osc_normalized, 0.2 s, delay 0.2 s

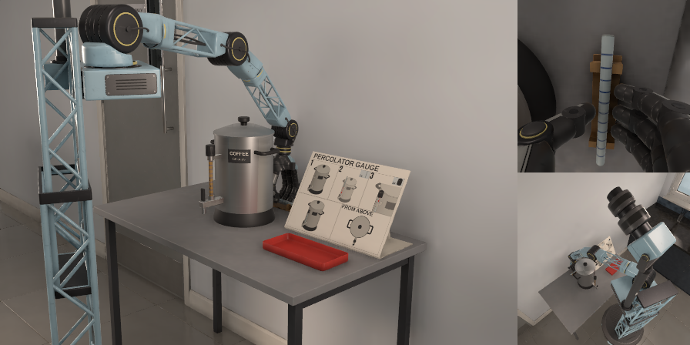R 744 428 803, -6 -3 -100, 92 39 -7, 22, tips 0 -23 176, 30 22 178, 0 22 178, -30 22 178. Base. Camera -148 -1867 1519, 32 92 -24, 94 -33 0

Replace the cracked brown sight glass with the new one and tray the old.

[0.000, 0.000, 0.000, 0.000, 0.000, 0.000, 0.78, 0.000, -0.013, 0.012, 0.000, -0.013, 0.006, 0.000, -0.013, 0.006, 0.000, -0.013, 0.005, 0.000, 0.000, 0.000]
